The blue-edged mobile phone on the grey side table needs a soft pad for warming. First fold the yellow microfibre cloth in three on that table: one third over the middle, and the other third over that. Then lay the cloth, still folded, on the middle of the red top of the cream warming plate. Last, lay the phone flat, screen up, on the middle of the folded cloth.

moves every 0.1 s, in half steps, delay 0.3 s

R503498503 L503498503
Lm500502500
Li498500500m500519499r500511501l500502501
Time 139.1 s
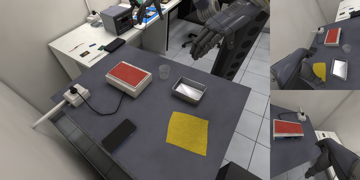C550 R509584440500600500401500490096t515488623i521606624m504606625r487607622l472604602e587587455 L550571346500600500600500510096t515512623i521394624m504394625r487393622l472396602e629574344

Li496500500m500544485r500542494l502524507
Li495500500m501555462r502563467l506554496
Lm502541456r503551448l507561468
Li498500500m502517469r502523457l505538455
Ll501510466
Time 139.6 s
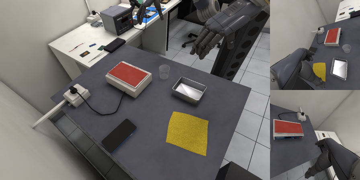C550 R509584441500600500401500490096t515488623i521606624m504606625r487607622l472604602e587587455 L550571346500600500600500510086t515512623i518395624m504428617r487423620l473411608e629574344

Lm500501494l500499484
Lt500499500i500501500m500500496r500499495
R502498516 L503514494499498501500t500495501i500504501m500500497l501500496
R503496540 L505538483499494501500t500495501i500504501
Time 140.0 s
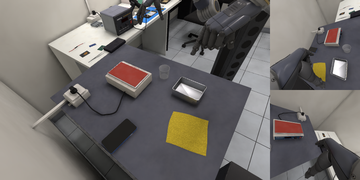C550 R509584441500600500401500490096t515488623i521606624m504606625r487607622l472604602e587587455 L550571346500600500600500510072t515512623i515395624m506456578r490461571l478461565e629574344

R504492562 L510562470500488503500t500492501i500509501
R504490579 L512578462500486503500t500492501i500509501
R504490590 L512588459499486501500t500489499i500513494
R504488593e486486497 L512592456497484503500t500489493i500512490e506584548
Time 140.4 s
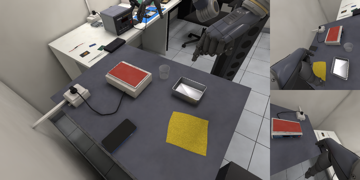C550 R509583446500600500401500490096t515488623i521606624m504606625r487607622l472604602e587588455 L550577343499600500599501513065t515507624i516399625m506456575r490460566l479461560e631578346

R502488595e498462482 L512592456497484503500t499489488i500513483e482598561
R504488593e494454480 L511592457499484504500t501489484i501510488e468596570
R505488589e488450483 L511596460499486501500t501489488i501510493e464586574
R505490583e483452489 L509598465499488501500t501494493i501503498e460576575
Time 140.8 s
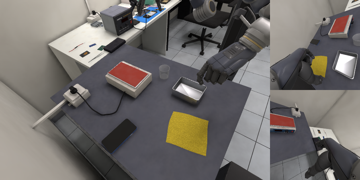C550 R509581466500600500401500490096t515488623i521606624m504606625r487607622l472604602e583588456 L552597332497600499597503525041t516493621i516417618m506456575r490460566l479461559e635594355

R504492571e479458493 L508594469499490501500t500492497i500505499e460564573
R503494557e483460495 L508590474497492500500i501508498m500500498r500500499l500500499e471546561
R503494537e491470494 L508578480497494500500t500498500i500503500m500500499r501500500l500500501
L507562484499496501500t501499500r501500500l500500501
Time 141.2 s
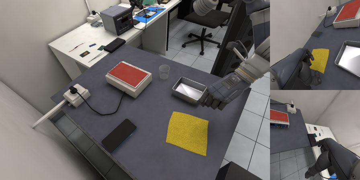C550 R510579484500600500401500490096t515488623i521606624m504606625r487607622l472604602e581577453 L554619324495600499594505535025t517482607i517427608m506456575r490460566l479461559e627614371

L504538493i500499501m500500501r500500501
L501512499t500494498i501508497m500500499r499500498l500500498
Lt500499500i500499500m500500501r499500500l500500499
hold
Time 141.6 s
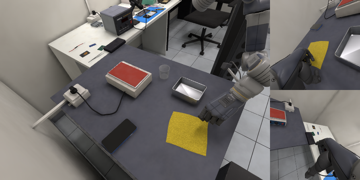C550 R510578491500600500401500490096t515488623i521606624m504606625r487607622l472604602e578571452 L555635319495600499592505538019t517477606i517431607m506456573r491460566l479461560e623621381

Lm500500501r500500501l500500501
hold
hold
R503498506 L503496503
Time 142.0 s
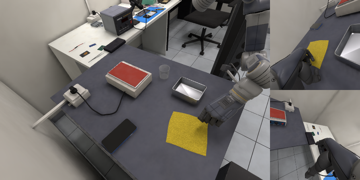C550 R510578490500600500401500490096t515488623i521606624m504606625r487607622l472604602e578571452 L555636319495600498592505538017t517476606i517430607m506456574r490460566l479461559e623621382

L503494503
hold
hold
L501502501
L503514503e492506511
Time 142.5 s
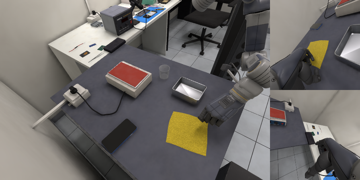C550 R510578491500600500401500490096t515488623i521606624m504606625r487607622l472604602e578571452 L556635319495600498592505538018t517476606i517430607m506456574r490460566l478461560e623621382

L504526504500502500500e485510521
L504528504
L503524503
L503518503
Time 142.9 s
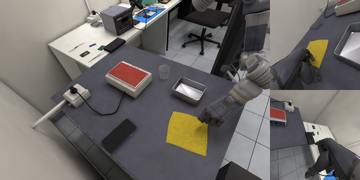C550 R510578491500600500401500490096t515488623i521606624m504606625r487607622l472604602e578571452 L556638319495600498592505538018t517476606i517430607m506456574r490460566l478461560e623622383

L501514501
hold
hold
hold
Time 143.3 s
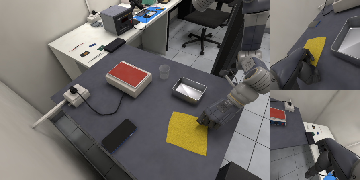C550 R510578491500600500401500490096t515488623i521606624m504606625r487607622l472604602e578571452 L556643319495600498593505537018t517476606i517430607m506456574r490460566l478461560e621623387

L501504501
L501508501
L503508503500502500500
Lt500501501
Lt500501502
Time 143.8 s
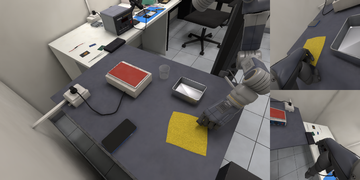C550 R510578491500600500401500490096t515488623i521606624m504606625r487607622l472604602e578571452 L556644319495600498593505537018t517476606i517430607m506456574r490460566l478461560e621624387

hold
Lt500499502i500503501
L499506501t500499501i500502500m500500499l501500499
L497508500t500496500i500504499m500500497r500500497l501500497
L496508499t501494499i501505498m500500497
Lt500496500i500503499m500500497r500500497l501500497
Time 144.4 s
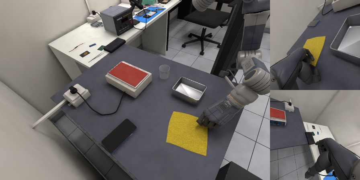C550 R510578491500600500401500490096t515488623i521606624m504606625r487607622l472604602e578571452 L556644319495600498593505537017t517475605i517430607m506456574r490460566l478461560e621624387

L496506501t501496500i501503499m500500497r500500497l501500497
L496504501t500498501i500501500m500500497r500500497
L496504499t501496500i501503499m500500497r500500497l500500498
L496504499t501496500i500503500m500500497r500499497l500500498
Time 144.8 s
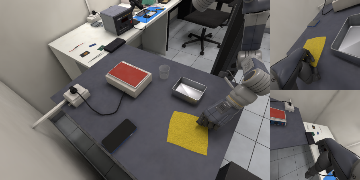C550 R510578491500600500401500490096t515488623i521606624m504606625r487607622l472604602e578571452 L555644319495600498593505537010t517471604i518435606m506456571r490460563l479461557e621623386

L497504500i500504500m500500497l500499498
L496504501t501497500m500500497r500499498l500499498
Lt500497500i500503500m500500497r500499498
L499502501t500497500m500499498l500499499
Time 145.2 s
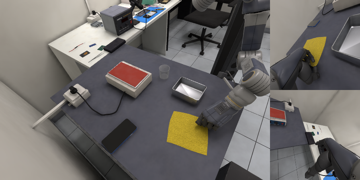C550 R510578491500600500401500490096t515488623i521606624m504606625r487607622l472604602e578571452 L554645318495600498593505537005t517467604i518438605m506456567r490460559l479461554e621623386

L497502500t500497501i500502501r499499499
L496502501i500502501m500499499r499499499l500499499
Lt500497500i500502501
Li500502501r500498499
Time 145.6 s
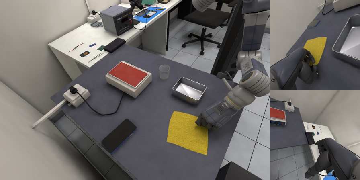C550 R510578491500600500401500490096t515488623i521606624m504606625r487607622l472604602e578571452 L554645318495600498593505537000t518463603i519442605m506456563r490459557l479459552e620623385

R501500501 Lt500497499i500502500
Li500502500
Lt500497499i500503500
hold
L501502501
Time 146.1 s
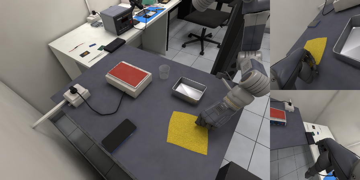C550 R510578491500600500401500490096t515488623i521606624m504606625r487607622l472604602e578571452 L553644318495600498593505537000t518461604i519445605m506455562r490457556l478458551e620623385

L494494497t500496499
L487484493500496500500
L484478490500488500500i501504499
L482478490500478500500t501495498
L479482490500464500500
L477488489500454500500
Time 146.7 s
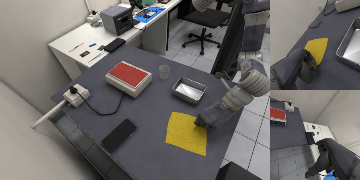C550 R510578491500600500401500490096t515488623i521606624m504606625r487607622l472604602e578571452 L551643316495600498592505539000t518460605i519445606m506455562r490457556l478458551e620622383

L479494488500448500500
L483496486499444499500
L487500487501444499500
L490500487500444500500
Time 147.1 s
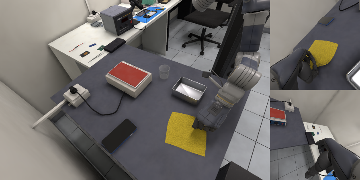C550 R510578491500600500401500490096t515488623i521606624m504606625r487607622l472604602e578571452 L546640314496600498577504564000t518460606i519446607m506455562r490457556l478458551e616622382

L494502489500442500500e477492486
L496502490500442500500
L498502490501442499500
L500500492503444500500i500505498
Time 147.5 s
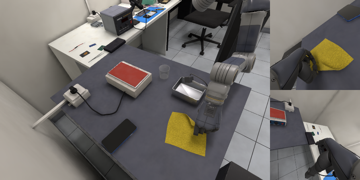C550 R510578491500600500401500490096t515488623i521606624m504606625r487607622l472604602e578571452 L543640310498600497543504590000t518460606i520446607m506455562r490457556l478458551e611621382

L501502493501444501500
L504502493500444500500
L510500490500448500500t501494497
L514496489500456500500
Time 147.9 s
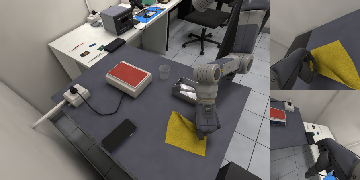C550 R510578491500600500401500490096t515488623i521606624m504606625r487607622l472604602e578571452 L542641308500600498500502600000t517460606i519446607m506455562r490457556l478458551e604619378

L515488490500474500500
L515482493
L513488496500498500500
hold
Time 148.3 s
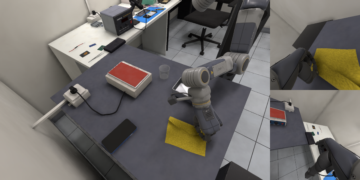C550 R510578491500600500401500490096t515488623i521606624m504606625r487607622l472604602e578571452 L544641305500600498465502594000t517460606i519446607m506455562r490457556l478458551e597615375

L503498503
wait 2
L500510494
L498520487
L498512487t501497498i501502499m500500502r500501502l500501501
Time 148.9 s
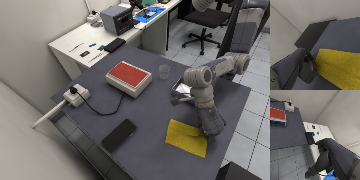C550 R510578491500600500401500490096t515488623i521606624m504606625r487607622l472604602e578571452 L546639304500600498463502593000t517460606i519446607m506455562r490457556l478458551e596614374

L503502491t501502500i500498500m500501507r500502505l501502506
L504498493t500512502i498488501m500500507r500504507l501502505
L507496490t500506501i499495501m500501509r500502507
L508494489t499511500i498489500m500501504l500500502
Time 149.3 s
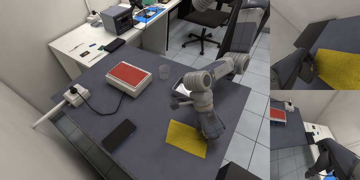C550 R510578491500600500401500490096t515488623i521606624m504606625r487607622l472604602e578571452 L546642302501600499463502593000t517460606i519446607m506455563r490457556l478459551e596614374

L508490489t499508500i499492500m500501504r500499503e504492487
L506480489t499507500m500500502r500500502l500500502
L503474489
L496478479501500501500l500500502
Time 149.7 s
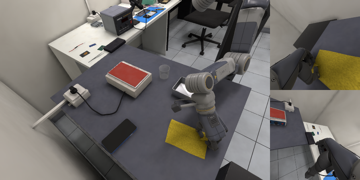C550 R510578491500600500401500490096t515488623i521606624m504606625r487607622l472604602e578571452 L547642300501600499463502593007t517469607i518437608m506457573r490460564l479461556e596613373

L487484468
L483492466503500500500
L484500470
L493500482501500501500l501500500
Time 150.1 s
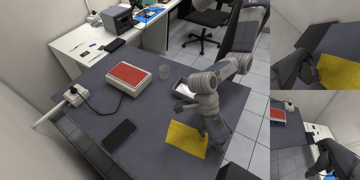C550 R510578491500600500401500490096t515488623i521606624m504606625r487607622l472604602e578571452 L547638296500600499463501593017t517476607i517430608m506457574r490460566l478461558e595610369

hold
hold
hold
hold
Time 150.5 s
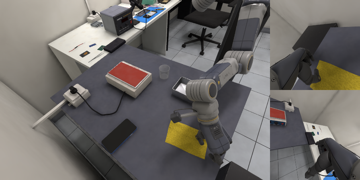C550 R510578491500600500401500490096t515488623i521606624m504606625r487607622l472604602e578571452 L543637289500600501463499593017t517476607i517430608m506457574r490460566l478461559e591604365

hold
L496510490500506500500
L491522480500512500500
L493524482
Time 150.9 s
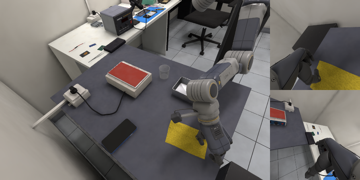C550 R510578491500600500401500490096t515488623i521606624m504606625r487607622l472604602e578571452 L543637289500600501463499593018t517476607i517430608m506457574r490460566l479461559e591604365

L497522492499504501500
L500518497
L501516501t500499500i500501500
L501508504t501497499i501503499m500500499r500500499
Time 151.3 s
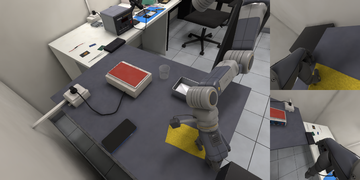C550 R510578491500600500401500490096t515488623i521606624m504606625r487607622l472604602e578571452 L542642285500600501468499595018t517476607i517430608m506457574r490460566l479461559e591603364

L501506507t501495499i501504499m500500497r500500497l500500497
L500506508t501494498i501505498
Lt501497500i500503500m500500497r500500497
L501504507t501496500i500503500m500500497r500500497l501499498
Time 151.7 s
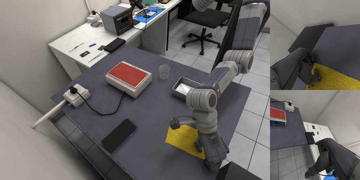C550 R510578491500600500401500490096t515488623i521606624m504606625r487607622l472604602e578571452 L541644285499600500469499595015t517474606i517432607m506457574r490460566l479461559e591604364

L500504508i500503500m500500497r500500497l501499498
L500504508t500497500i500504500m500500497r500500497l501499498
L500504508t500497500i500504500m500500497r500500497l500500498
L500504508t500497500i500504500m500500497l500500498
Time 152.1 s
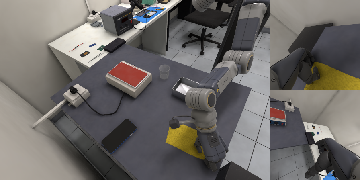C550 R510578491500600500401500490096t515488623i521606624m504606625r487607622l472604602e578571452 L541644286499600500469499595007t518468605i518436606m506457570r490460562l479460556e591604365

L500504508t500497500m500500497r500499498l500500498
L500504508t500497500i500503500m500500497r500499498l500499498
L500504508i500503500m500499498
L502502510t500498500r499499499
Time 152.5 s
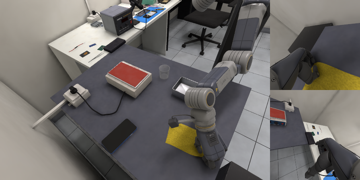C550 R510578491500600500401500490096t515488623i521606624m504606625r487607622l472604602e578571452 L541644287499600500469500595001t518464604i519441605m506457566r490460559l479460553e591605365

L502502510t500498500i500502500m500499499
Lt500497500i500502501r500498499
Li500502501
L501502504i500503500
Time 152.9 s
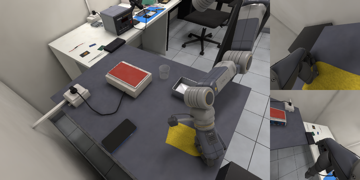C550 R510578491500600500401500490096t515488623i521606624m504606625r487607622l472604602e578571452 L540645288499600500469500595000t518461604i519444605m506456563r490459557l478459551e591605366

Lt500498500
Lt501497500i501503500
Lt501497499
Li500503500
L501504504t500497499
hold
L501500507
L499492513501502499500t501496498i501503499
L499482518501506499500i501504499
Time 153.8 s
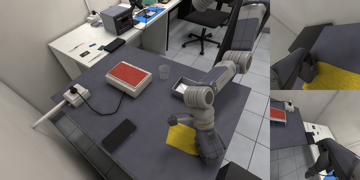C550 R510578491500600500401500490096t515488623i521606624m504606625r487607622l472604602e578571452 L540644288499600500469500595000t518459605i519447606m506455563r490458556l478459551e591605366

L497476523500514500500
L496478527500526500500
L495484528499540501500t500495498i500504498
L499490527499548501500e540524514
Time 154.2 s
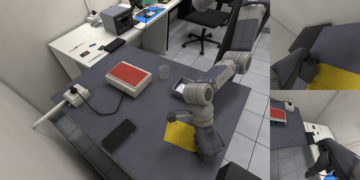C550 R510578491500600500401500490096t515488623i521606624m504606625r487607622l472604602e578571452 L540642291500600501472499596000t518459605i520447606m506455563r490458556l478459551e591606367

L502494527499554499500e543522514
L503498525500556500500e538522515
L504502521500556500500t501495497e536520515
L506502517499556501500i501505498e533514510
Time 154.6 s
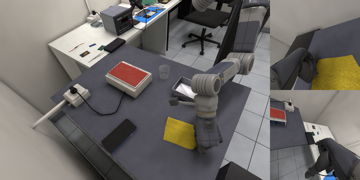C550 R510578491500600500401500490096t515488623i521606624m504606625r487607622l472604602e578571452 L539639296500600500504500600000t518459606i519447607m506455563r490458556l478459551e598611370

L507502515499556501500
L509502514499556501500
L509502511500556500500t500494497
L509502508500556500500
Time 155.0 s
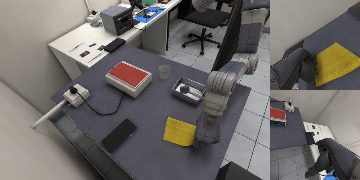C550 R510578491500600500401500490096t515488623i521606624m504606625r487607622l472604602e578571452 L539640301500600499545501589000t519459606i519447607m506455563r490458556l478459551e606616373

L509502506499556501500
L513502504499554501500t500494497
L518498501500550500500
L520494500500542500500
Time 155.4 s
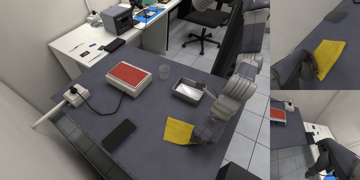C550 R510578491500600500401500490096t515488623i521606624m504606625r487607622l472604602e578571452 L541641303499600499579501562000t518458606i519448607m506455563r490458556l478459551e611616372

L520486497499522501500
L517484497500506500500
hold
L504496501
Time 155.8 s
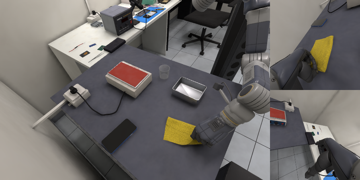C550 R510578491500600500401500490096t515488623i521606624m504606625r487607622l472604602e578571452 L544641302498600499595502532000t518458606i519448607m506455563r490458556l478459551e613613368

hold
hold
L497494497500474500500r499499500
L494488492500448500500t500498498i500502499m500501503r500501502l500501501e497510511
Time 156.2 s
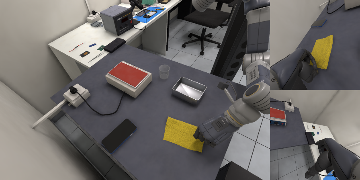C550 R510578491500600500401500490096t515488623i521606624m504606625r487607622l472604602e578571452 L546639302499600499595502531000t518458606i519448607m506455563r490458556l478459551e614612367

L494488489500442500500t500505500i499494500m500500507r500501504l501501503
L494490486500440500500t499506500i499494501m500501510r500502506l500501505
L493492487501440501500t500511501i499490500l500501504
L493492487500440500500t500505500i499496500m500500505
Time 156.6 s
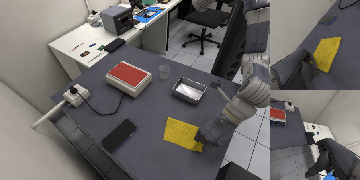C550 R510578491500600500401500490096t515488623i521606624m504606625r487607622l472604602e578571452 L545638300499600499584501554000t518459606i519447607m507456564r490458557l478459552e614613369

L494496489501440499500t500507502i499494500r500500502l500500502
L494496489500440500500t500505500i499495500r500500502
L493498487500440500500t500505500i499495500r500500502l500500502
L493498487500440500500t500503499i500496500r500500502
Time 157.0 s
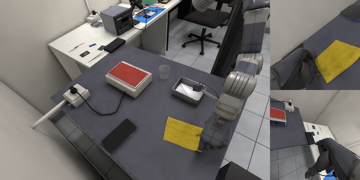C550 R510578491500600500401500490096t515488623i521606624m504606625r487607622l472604602e578571452 L543637297499600500552501586005t517467606i518438608m507457574r490459563l478460556e610614371

L494500489500440500500t500503500i500497500e462474482
L494500489501440499500t500504500i500497500l501500501e459468479
L494498486501440499500r500500501
L494498489500444500500
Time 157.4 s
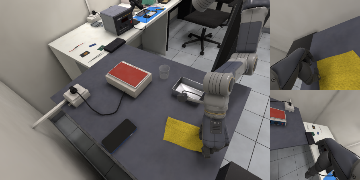C550 R510578491500600500401500490096t515488623i521606624m504606625r487607622l472604602e578571452 L541637294499600500508500600013t517473606i517432608m507456574r490459565l478460559e602612369

L497498494500466500500
Ll500501500
hold
hold
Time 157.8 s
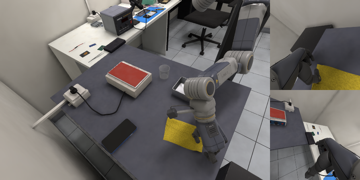C550 R510578491500600500401500490096t515488623i521606624m504606625r487607622l472604602e578571452 L540637291500600501466499594018t517476606i517430608m507456574r490459566l479460559e591605365

hold
hold
L500500503
hold
hold
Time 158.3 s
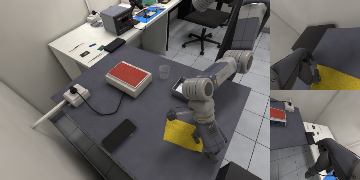C550 R510578491500600500401500490096t515488623i521606624m504606625r487607622l472604602e578571452 L540637291500600501465499594018t517476606i517430608m507456574r490460566l479461559e590604365

L503498503
hold
L503500503
L501512504499498501500
L503524506499496501500
L503524506500496500500
